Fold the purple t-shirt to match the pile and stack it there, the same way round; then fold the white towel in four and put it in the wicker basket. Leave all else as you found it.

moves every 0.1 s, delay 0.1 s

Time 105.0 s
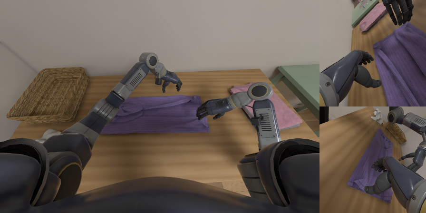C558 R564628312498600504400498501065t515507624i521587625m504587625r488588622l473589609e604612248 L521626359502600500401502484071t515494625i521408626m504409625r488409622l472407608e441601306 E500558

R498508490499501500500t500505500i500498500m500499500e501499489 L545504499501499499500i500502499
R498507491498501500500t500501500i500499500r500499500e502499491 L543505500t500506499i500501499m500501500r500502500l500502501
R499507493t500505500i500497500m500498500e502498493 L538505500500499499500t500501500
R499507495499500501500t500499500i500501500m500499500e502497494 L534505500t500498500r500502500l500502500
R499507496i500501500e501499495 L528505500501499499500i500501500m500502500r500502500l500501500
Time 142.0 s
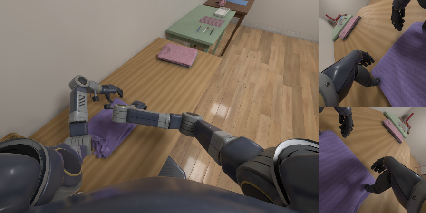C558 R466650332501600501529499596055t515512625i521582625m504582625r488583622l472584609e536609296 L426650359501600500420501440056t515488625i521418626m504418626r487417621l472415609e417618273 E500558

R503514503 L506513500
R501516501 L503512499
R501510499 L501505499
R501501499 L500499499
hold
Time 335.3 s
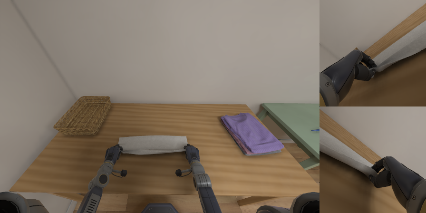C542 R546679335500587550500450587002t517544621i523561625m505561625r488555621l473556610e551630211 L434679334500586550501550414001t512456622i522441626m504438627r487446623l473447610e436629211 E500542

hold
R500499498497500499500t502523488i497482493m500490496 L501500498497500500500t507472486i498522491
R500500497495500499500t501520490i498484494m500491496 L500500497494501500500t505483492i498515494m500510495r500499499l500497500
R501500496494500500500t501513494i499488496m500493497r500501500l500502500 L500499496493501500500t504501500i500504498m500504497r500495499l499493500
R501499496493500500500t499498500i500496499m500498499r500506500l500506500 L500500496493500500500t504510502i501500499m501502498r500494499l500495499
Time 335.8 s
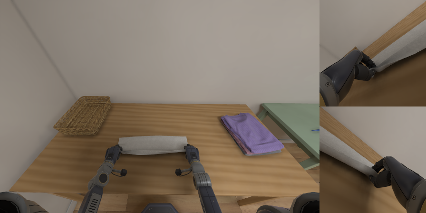C542 R546679334500589546500454589002t517544621i521561625m505561625r488555621l473556610e551631211 L434679333500588547501547412001t511456622i520441626m503438627r487446622l473446610e441630211 E500542

R500499496493500500500t498487503i499502500m499502500r500509500l500508500 L499499496493500500500t504515502i500495499m501498498r500491499l500492500
R500499496493500500500t498487503 L500499497493500500500t503511502i500497499m501499499r500495500
R500499496493500500500t499484502i499507500m500507500r500507500l500507500 L500499496493500500500t501511501i500492500m500494500r500493500l500491500
R500499496493500500500t500493500i500504500m500503500r500503500l500504500 L501498496493500500500t500504500i500496500
R500499495493499500500t500494500i500506500m500506500r500506500l500507500 L501498496493500500500t499504500i500494501m500494501r500494500l500493500
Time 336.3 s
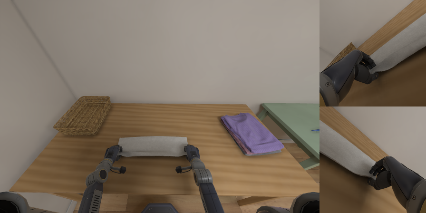C542 R547679332500594534500466594020t515529625i521564625m504564625r488565621l473566610e552631213 L434679331500594534500534406021t516472625i521436625m504436625r487436621l472435609e447632214 E500542

R500498496494499500500t500498500i500503500m500503500r500504500l500504500 L500498496494500500500i500497500m500496500
R500498496494500500500t500495500i500506500m500506500r500506500l500506500 L500499496493500500500t500505500i500494500m500494500r500494500l500494500
R500499496493501500500t500497500i500503500m500503500r500503500 L500499496493500500500t500503500i500497500m500497500r500497500l500498500
R501499496495500500500t500494500i500506500m500506500r500506500l500506499 L500498496495500500500t500506500i500494500m500494500r500494500l500494500
R501499495497500500500t500497500i500503500m500503500r500503500l500503499 L500499495497500500500t500503500i500497500m500497500r500497500l500497500
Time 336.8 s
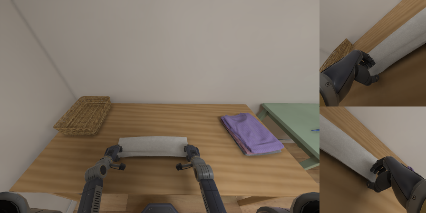C542 R546679329500598522499478598035t515522624i521572625m504572625r487572621l473574610e552632215 L434679329500598522501522402035t515478625i521428625m504428625r487428621l472426609e449633217 E500542

R500499494t500493500i500506500m500506500r500506500l500506500 L500499495t500507500i500494500m500494500r500494500l500493500
R500499494t500497500i500503500m500503500r500503500l500503500 L500499494t500503500i500497500m500498500r500497500l500497500
R501497494499500500500t500494500i500506500m500506500r500506500l500505500 L500497494499500500500t500506500i500495500m500495500r500494500l500495500
R503495494498500500500t500497500i500503500m500503500r500503500l500503500 L499495493498500500500t500503500i500497500m500497500r500497500l500498500
R504493493498500500500t500495500i500505500m500505500r500505500l500503500 L499493493t500505500i500495500m500495500r500495500l500495500
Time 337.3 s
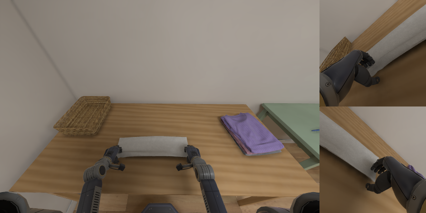C542 R547678327500598519499481598049t515515624i521579625m504579625r487579621l472581609e552632214 L434678326500598519501519402049t515485625i521421625m504422625r487421621l472419610e449632216 E500542

R505492493498500500500i500503500m500503500r500503500l500503500 L498492493498500500500i500497500m500497500r500498500l500497500
R506490493498500500500t500495500i500505500m500505500r500505500l501502500 L498490493t500505500i500495500m500495500r500495500l500496500
R507489494498500500500i500503500m500503500r500503500l500504500 L498488494498500500500i500497500r500497500
R507488495498500500500t500495500i500504500m500504500r500504500l500503500 L497488495498500500500t500505500i500496500m500495500r500495500l501498500
R508486497498500500500i500503500m500503500r500503500l500504499 L497486498498500500500t500504500i500496500m500496500r500496500l501497499
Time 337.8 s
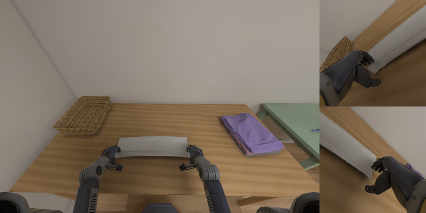C542 R550674323500599515500485599062t514509624i521585625m504585625r487586621l473587609e552631212 L433674323500599515501515401062t515491625i521415625m504415625r487414621l472412609e449632214 E500542

R509484499498500500500t501496500i500504500m500504500r500504500l500504499 L497485499498500500500t500504500i500496500m500496500r500496500l500496499
R510483500498500500500t501496500i500504500m500504500r500504500l500502499 L496483500498500500500t500504500i500496500m500496500r500496500l500496498
R510482500498500500500t500496500i500504500m500504500r500504500l500503499 L496482500498500500500t500504500i500496500r500496500l500496499
R511481500498500500500t500496500i500503500m500504500r500504500l500503499 L496481499498500500500t500505500i500496500m500496500r500496500l500496498
R512479500498500500500t500496500i500503500m500504500r500504500l500503499 L495479499498500500500i500497500l500497499
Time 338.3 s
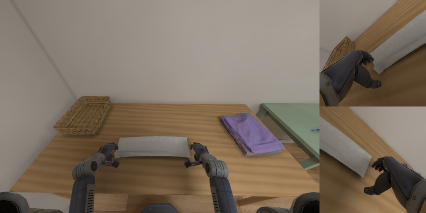C542 R554665323500599511499489599074t515503624i521591625m504591625r487592621l472592608e552632215 L431665322500599511501511401074t515498625i521408626m504408625r487408622l472407608e450633218 E500542

R512480499l500502499 L495479500498500500500l500499500
R508487499499500500500i500502500r500501500 L497487500m500499500
Ll500499500
Ll500499500
hold
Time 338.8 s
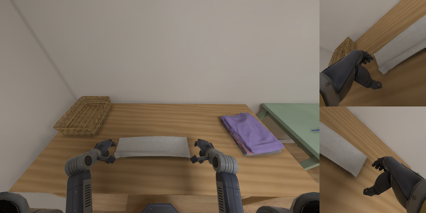C542 R559657323500600509499491600082t515499624i521595625m504595625r487595621l473594608e551634220 L429657322500600509501509400081t514501625i521406626m504405625r487405622l472404607e451635223 E500542

R501499499 L500499499500501500500i500499500m500499500r500499500
R508499498502499500500 L499499501500503500500
R517499497504497501500 L497499504501505499500t501501500i500499500m500499500r500498500l500499500
R523499496505496501500 L495498506502507499500i500499500m500499500
R526499495506496501500 L494497507502508500500t500502500i500498500m500498500r501498500l500499500
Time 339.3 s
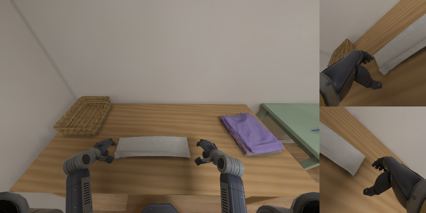C542 R564657322499599512497488599082t515498624i521595625m504595625r487595621l473593608e550634219 L428657324501600510495510401083t515502625i521404626m504404625r487404622l472403606e451635226 E500542

R529498494507496501500 L493497508502509500500i500499500
R532498494508496501500 L492497509503510499500t500502500i500499500m500498500r500498500l500498499
R534499494508495501500 L492497509503511499500i500499500
R535499494507495501500r500501500l500503499 L492497510502511500500t500501500i500498500m500498500r500498500l500498499
R536498494508495501500 L492497510502511500500t500501500r500499500
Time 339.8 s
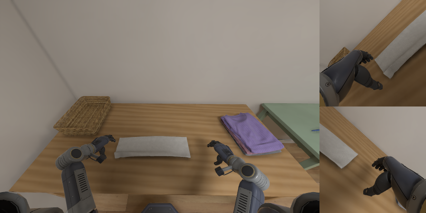C542 R581657320496597526489474596082t515498624i521595625m504595625r487596621l473594608e547634221 L424656329504599513477514404088t515505625i521402626m504402625r487401622l472402605e452637237 E500542

R536498494508495501500 L492497510502511499500t500501500i500499500r500499500
R534498493508495501500 L492496509503511499500t500501500m500499500r500499500
R533498494507495501500t500499500i500501500m500501500l500501500 L492496509503510499500t500501500i500499500m500498500r500498500l500499500
R530499495506495501500 L493497508502509500500t500501500m500499500
R527499495506496501500 L494498507501509500500t500501500i500499500m500499500l500499500
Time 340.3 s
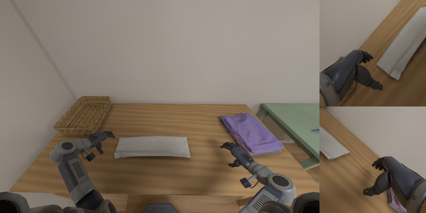C542 R600655318490592539480460590083t515498624i521596625m504595625r487596622l473596607e548637236 L420654335509598517458519411092t515507625i521400625m504400625r487399622l472400605e451637252 E500542

R524499495506497501500 L495498506501508500500
R520498496504497500500 L495498505502506499500
R511499497502498500500 L497498502501503499500
L499499500500501500500
hold
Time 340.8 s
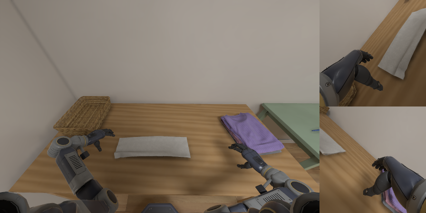C542 R609655316487588545476453585084t515497624i521596625m504596625r487596622l473595607e555637250 L418654337512598517449521417093t515507624i521399625m504399625r487399622l472399604e448635261 E500542

hold
hold
L501500499 B500501500
L502500498 B501502500
R500499499 L502499497 B502502500
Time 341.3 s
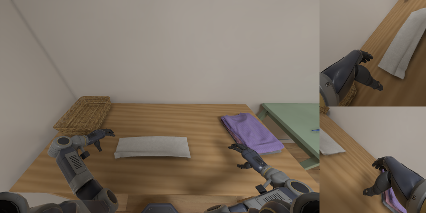C542 R609655316487588545476453585084t515497624i521596625m504596625r487596621l473595607e555637250 L418654338511598517448521417093t515507624i521399625m504399625r487399622l472399604e448635261 E500542

L502499498 B502503500
L503500498 B502504500
L504500496 B502504500
L505500495 B503505500
L506499496 B503506500
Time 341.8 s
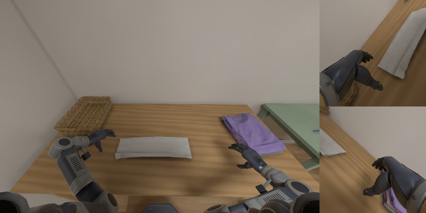C542 R609655316487588545476453585084t515497624i521596625m504596625r487596622l473595607e555637250 L420654336511598517448521417093t515507624i521399625m504399625r487399622l472399604e449635259 E500542

L506500496 B504506500
L506500495 B504506500
L507500495 B504508500
L508499495 B505509500
L508500493 B505509500
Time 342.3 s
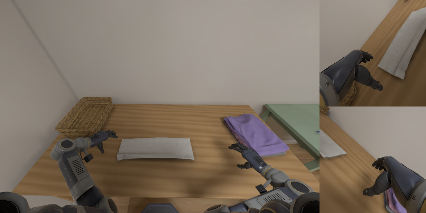C542 R609655316487588545477453585084t515497624i521596625m504596625r487596621l473595607e555637250 L424654334511598517448520417093t515507624i521399625m504399625r487399622l472399604e450636254 E500542

L508500494 B505509500
L510500493 B506510500
L511499493 B507510500
L511500493 B506511500
L511500493 B506511500
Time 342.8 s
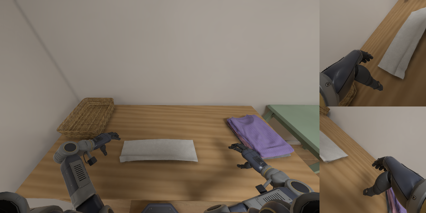C542 R609655316487588545476453585084t515497624i521596625m504596625r487596622l473595607e555637250 L429654331511598517448521417093t515507624i521399625m504399625r487399622l472399604e452637248 E500542

L511500492 B507512500
L511499492 B507512500
L512499492 B507513500
L513500491 B508513500
L513500491 B508513500
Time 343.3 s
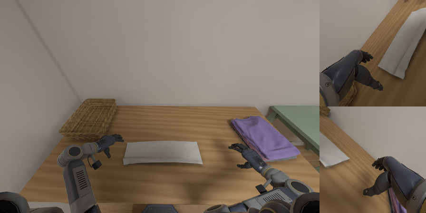C542 R609655317487588545476453585084t515497624i521596625m504596625r487596621l473595607e555637250 L436654327511598517448521417093t515507624i521399625m504399625r487399622l472399604e452637239 E500542

L513500492 B508514500
L514499491 B508514500
R499499499 L513500491 B508514500
L514500491 B508514500
L515499490 B509515500
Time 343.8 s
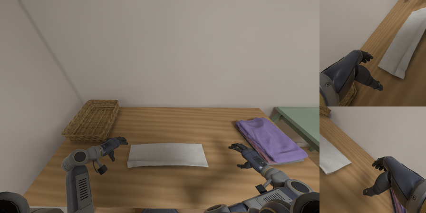C542 R609655317487588545476453585084t515497624i521596625m504596625r487596621l473595607e555637250 L443654323511598517448521417093t515507624i521399625m504399625r487399622l472399604e452636230 E500542

L514500490 B509515500
L514500491 B509515500
L514500491 B509515500
L514500490 B509515500
L514500490 B508515500
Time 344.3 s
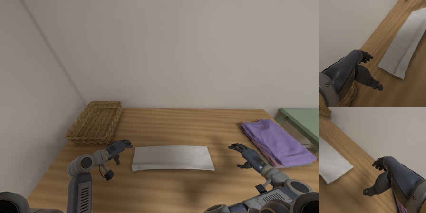C542 R609655317487588545476453585084t515497624i521596625m504596625r487596622l473595607e555637250 L452654318511598517448520417093t515507624i521399625m504399625r487399622l472399604e451634220 E500542

L514500490 B508515499
L515499491 B509515499
L515499491 B509514500
L514500491 B508514501
L514500491 B508514500
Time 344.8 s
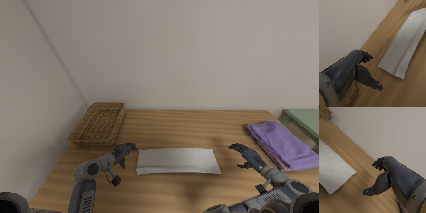C542 R609655317487588545476453585084t515497624i521596625m504596625r487596622l473595607e555637250 L460654314511598517448521417093t515507624i521399625m504399625r487399622l472399604e449631212 E500542

L514499490 B508515500
L513499491 B508514500
L512500492 B508514500
L513500491 B508513500
L513500491 B508513500
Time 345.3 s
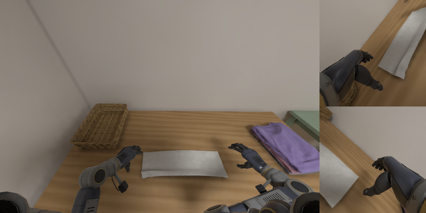C542 R609655317487588545476453585084t515497624i521596625m504596625r487596622l473595607e555637250 L467654309511598517448521417093t515507624i521399625m504399625r487399622l472399604e447628206 E500542

L512500492 B507512500
L512499492 B507512500
L511499492 B507512500
L510500493 B507512500
L510500493 B506511500
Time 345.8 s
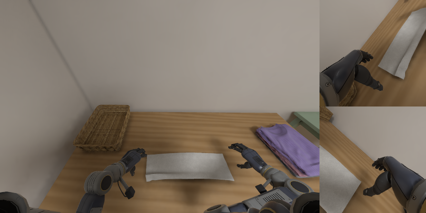C542 R609655317487588545476453585084t515497624i521596625m504596625r487596621l473595607e555637251 L474654305511598517448521417093t515507624i521399625m504399625r487399622l472399604e445625201 E500542

L510499493 B506510500
L510499493 B506510500
L509500494 B505509500
L508500494 B505508500
L507499494 B505508500
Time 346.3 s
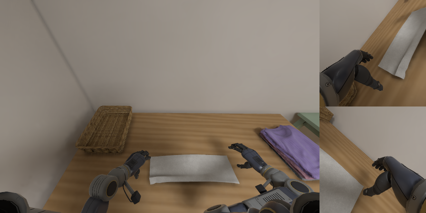C542 R609655317487588545476453585084t515497624i521596625m504596625r487596622l473595607e555637250 L479654302511598517448520417093t515507624i521399625m504399625r487399622l472399604e444623198 E500542

L507499495 B504508499
L506500496 B504507499
L505500495 B504506500
L505500496 B503505501
L505500497 B502505500
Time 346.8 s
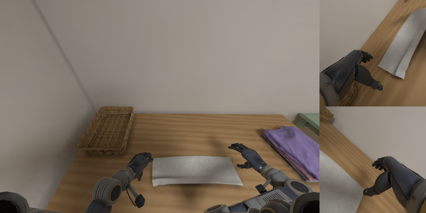C542 R609655317487588545476453585084t515497624i521596625m504596625r487596622l473595607e555637251 L483654300511598517448520417093t515507624i521399625m504399625r487399622l472399604e444622197 E500542

L504500496 B502504500
L503500497 B502503500
L502499498 B502503500
L502499498
hold
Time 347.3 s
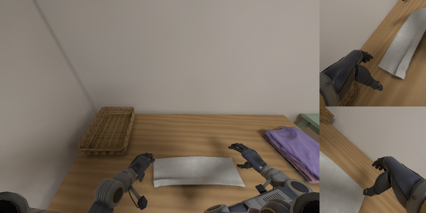C542 R609655317487588545476453585084t515497624i521596625m504596625r487596622l473595607e555637251 L485654299511598517448521417093t515507624i521399625m504399625r487399622l472399604e443622196 E500542

B500501500
hold
hold
hold
hold
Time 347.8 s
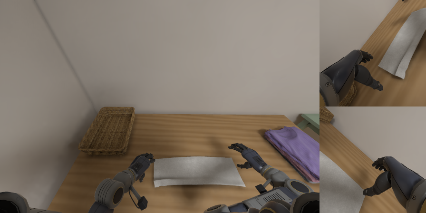C542 R609655317487588545476453585084t515497624i521596625m504596625r487596622l473595607e555637251 L485654299511598517448521417093t515507624i521399625m504399625r487399622l472399604e443621196 E500542

L498502503501504499500
L497504507501508499500
L496506510501511499500
L495506512502512498500
L494507513502513497500
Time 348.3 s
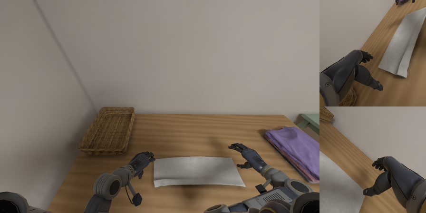C542 R609655317487588545476453585084t515497624i521596625m504596625r487596621l473595607e554637251 L484656303515597517438523424093t515507624i521399625m504399625r487399622l472399604e441624201 E500542

L494507514502514497500
L494507515502516498500
L494508515502516498500
L494508515502515497500
L494507515502515497500
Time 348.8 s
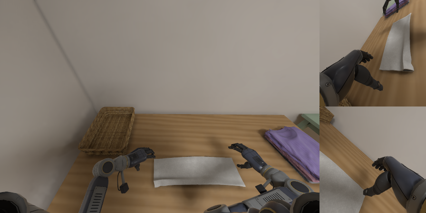C542 R609655317487588545476453585084t515497624i521596625m504596625r487596622l473595607e555637251 L481660311524596515421529446093t515507624i521399625m504399625r487399622l472399604e443632215 E500542

L495507514502514498500
L495506512502513498500
L495505510502511498500
L496504508501509499500
L498502504500505499500
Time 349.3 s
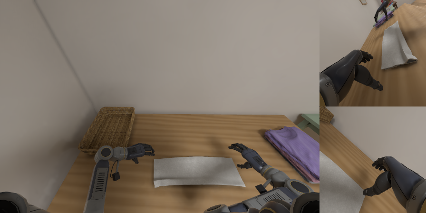C542 R609655317487588545476453585084t515497624i521596625m504596625r487596622l473595607e554637251 L479663318532594512412534467093t515507624i521399625m504399625r487399622l472399604e448636231 E500542

hold
hold
hold
hold
L509499498500501502500
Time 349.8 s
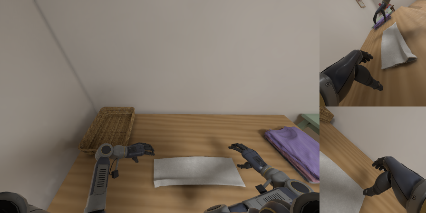C542 R609655317487588545476453585084t515497624i521596625m504596625r487596622l473595607e554637251 L479664318533594511411535470093t515507624i521399625m504399625r487399622l472399604e449637235 E500542

L519497497500503503500
L526496495499504504500t500495501i500503501m500501500
L529496495499504504500t500499500i500501500r500501500
L532497494500504504500t500498500i500502500l500501500
L535497494500504504500t500502500i500499500r500501500l500499500
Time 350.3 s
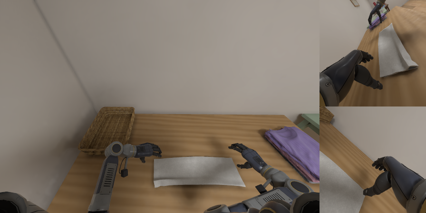C542 R609655317487588545476453585084t515497624i521596625m504596625r487596622l473595607e554637251 L491662317527596508407528475089t515505625i521401626m504400625r487399622l472399604e448637235 E500542

L538497493499505505500t500497501i500501500m500501500l500501500
L540497493499505505500t500501500i500499500m501500500r500501500
L542498493499505505500t500496501i500502500m500501500l500501501
L544498493499506505500t500501499i500501499m500501500r500501500l500501501
L544499493499506505500t500497500i500502500m500502500r500501500
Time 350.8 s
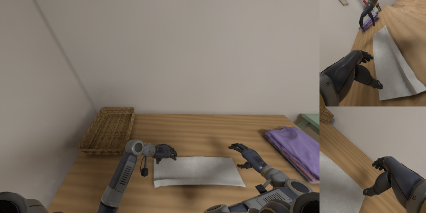C542 R609655317487588545476453585084t515497624i521596625m504596625r487596621l473595607e554637251 L513662313518598504403518484087t515503626i521402626m504401625r488400622l472400605e449637241 E500542

L544500493499505505500t500502499m500502500r500502500l501500500
L543503493500505504500t500499500i500502500l500501500
L542506493500504503500t500493501i500505500m500502500r500502500l500502501
L540510493500504503500t500499500i500499500m500501500
L539512493501504503500t500494500i500501500m500503500r500502500
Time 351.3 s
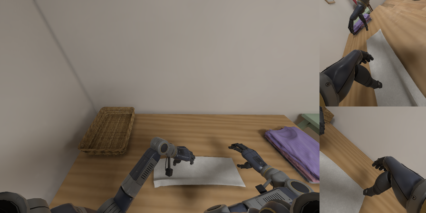C542 R609655316487588545476453585084t515497624i521596625m504596625r487596622l473595607e554637251 L537664310509600501401509492080t515499626i521406626m504403625r488403622l472402606e457636253 E500542

L536513494501503503500t500503499i500501500m500501500r500501500
L532513495500502502500t500497500i500505500m500502500r500501500l500501500
L528512495500502502500t500503499i500499500m500501500
L523510496500502501500m500500499
L513506498m500499500l501502501
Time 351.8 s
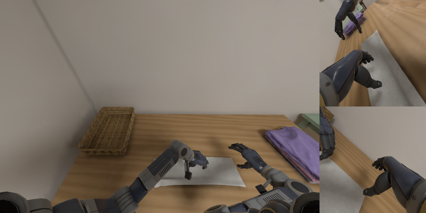C542 R609655316487588545477453585084t515497624i521596625m504596625r487596622l473595607e554637250 L555671307503600500400503498078t515499625i521407626m504406625r488404622l472404606e467632262 E500542

hold
L499499499500500500500
L498499499l500499500
Ll499498499
hold
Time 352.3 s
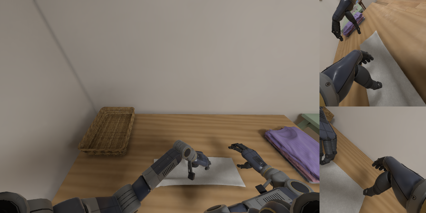C542 R609655316487588545476453585084t515497624i521596625m504596625r487596622l473595607e554637250 L557672307503600500400503499081t515501624i521405626m504405625r488404622l473405607e469631263 E500542

hold
L499503499
L499508499
L499511499
L499511500
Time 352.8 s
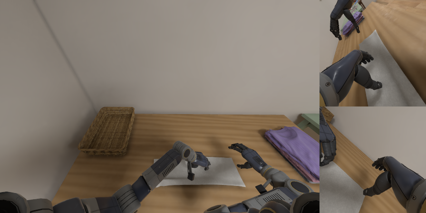C542 R609655316487588545476453585084t515497624i521596625m504596625r487596621l473595607e554637250 L557675307503600500400503498081t515501624i521405626m504405625r488404622l472404606e469631263 E500542

L498510500
L498509500501500499500
hold
L499501499
hold
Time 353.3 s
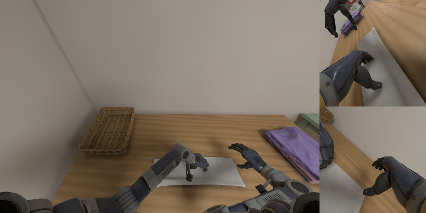C542 R609655316487588545476453585084t515497624i521596625m504596625r487596622l473595607e554637250 L557679308504600501400504499081t515501624i521405626m504405625r488404622l472404606e468632262 E500542

hold
L499500499
L499502499
L499503499
L500503499
L500503499
L499504499
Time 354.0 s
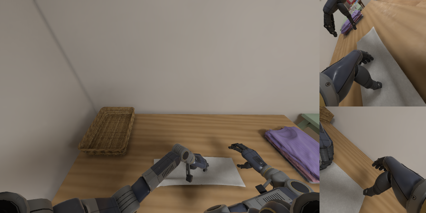C542 R609655316487588545476453585084t515497624i521596625m504596625r487596622l473595607e554637250 L557680308504600501400504499082t515501624i521405626m504405625r488404622l472404606e468632262 E500542

L499503499
Li500500499
hold
Lt500499501i500499499
Lt500494501i500502500m500501500r500507500l500505503
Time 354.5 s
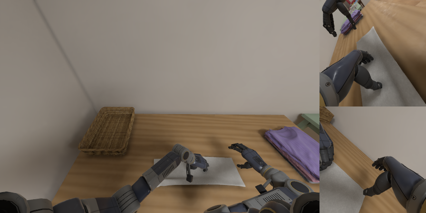C542 R609655317487588545476453585084t515497624i521596625m504596625r487596622l473595607e554637251 L557681308503600501400503499082t515502624i521406625m504405625r488404622l472404606e469631263 E500542

L498502499t500487501i500506501m500503500
Lt501480500i500510501m500505500
Lt501478500i499510501m500506500
L499502499t502473498i499513500m500508500r500503500l501503501
Lt501482497m500508499r500507500l501507501
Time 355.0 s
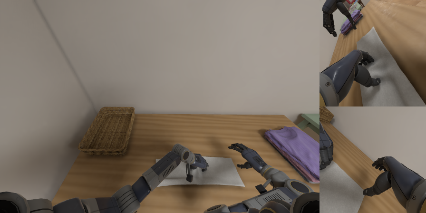C542 R609655317487588545476453585084t515497624i521596625m504596625r487596622l473595607e554637251 L557680308503600501400503499058t515486625i521415626m504411625r488411622l472409609e469631263 E500542

Lt501490498i500509499m500509500r500511500l500511500
Lt500498499i500508499m500509500r500513500l500512500
L498503499t500501500i500506499l500508500
Lt500502501m500505500r500506500l500505500
Lt500502501i501502500r500504500l500504500
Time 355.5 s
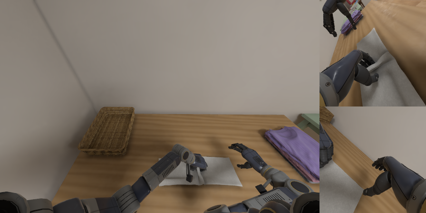C542 R609655317487588545476453585084t515497624i521596625m504596625r487596622l473595607e554637251 L557681308504600501400504499035t516474623i520426625m504422625r488426622l473425609e469632263 E500542

Lt500503501r500504500
L498503498t500504501i500499500m500501500r500501500l500501500
Lt500509501i500496500m500498500r500495500l500495500
Lt500513501i500491500m500494500r500489500l500490500
Lt500514501i500491501m500493500r500489500l500488500
Lt500514500i500492500m500494500
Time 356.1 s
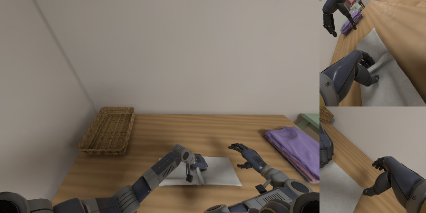C542 R609655317487588545476453585084t515497624i521596625m504596625r487596622l473595607e554637251 L557681308504600501400504499045t515480624i521421625m504420625r488421622l472420610e469632263 E500542

Lt500513500i500495500
Lt500511500i500496500m500498500
Lt500509500
Lt500497500i500501500r500505500l500505500
L497504499t501487500i500506500m500503500
